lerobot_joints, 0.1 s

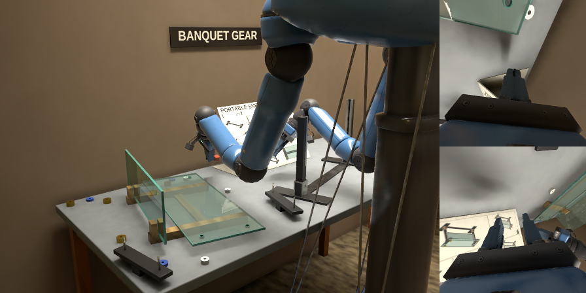R joints 0 10 112 36 -100 -18, 527 -84 109, 27 58 -76, -59 73 35, 40. L joints -1 22 95 17 -88 -85, 650 135 92, 45 -31 -84, 89 7 45, 3. Torso joints 551. Base. Camera -689 852 532, 84 -48 -25, -50 -87 -2
{"right_j1.pos": -0.2, "right_j2.pos": 9.6, "right_j3.pos": 112.3, "right_j4.pos": 36.3, "right_j5.pos": -99.8, "right_j6.pos": -18.4, "right_grip.pos": 43, "left_j1.pos": -1.4, "left_j2.pos": 21.9, "left_j3.pos": 94.5, "left_j4.pos": 17.2, "left_j5.pos": -88.0, "left_j6.pos": -84.8, "left_grip.pos": 4, "t1.pos": 551.0, "forward.pos": 0.0, "left.pos": 0.0, "turn_left.pos": 0.0}

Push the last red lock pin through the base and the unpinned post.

{"right_j1.pos": -1.5, "right_j2.pos": 13.3, "right_j3.pos": 106.8, "right_j4.pos": 40.8, "right_j5.pos": -102.0, "right_j6.pos": -20.0, "right_grip.pos": 43, "left_j1.pos": -1.0, "left_j2.pos": 18.9, "left_j3.pos": 99.2, "left_j4.pos": 18.9, "left_j5.pos": -87.7, "left_j6.pos": -93.0, "left_grip.pos": 0, "t1.pos": 551.0, "forward.pos": 0.0, "left.pos": 0.0, "turn_left.pos": 0.0}
